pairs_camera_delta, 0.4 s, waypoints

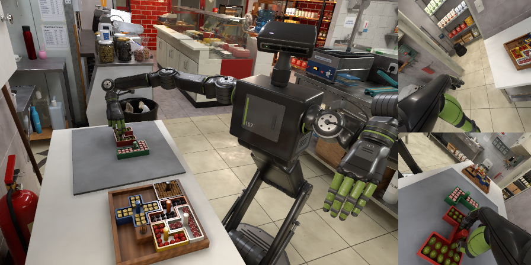R -391 -10 1305, -6 89 46, 43 44 -79, 29, tips 15 25 124, 24 69 125, 6 69 125, -10 40 66, -21 39 60. L 316 143 591, -7 88 47, 70 -29 65, 96, tips 15 12 123, 21 -106 124, 4 -106 125, -13 -107 122, -28 -104 102. Base. Camera 684, 7 -88 -46

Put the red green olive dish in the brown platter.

R: position x=+0 y=+0 z=+0 rotation rx=+0.0 ry=+0.0 rz=+0.0 grip=-9 thumb thumb_x=+0 thumb_y=+4 thumb_z=+0 index index_x=+0 index_y=-3 index_z=+0 middle middle_x=+0 middle_y=-6 middle_z=+0 ring ring_x=+0 ring_y=+0 ring_z=-1 little little_x=+0 little_y=+0 little_z=+0 | L: position x=+0 y=+0 z=+0 | base forward=+0 left=+0 turn_left=+0.0
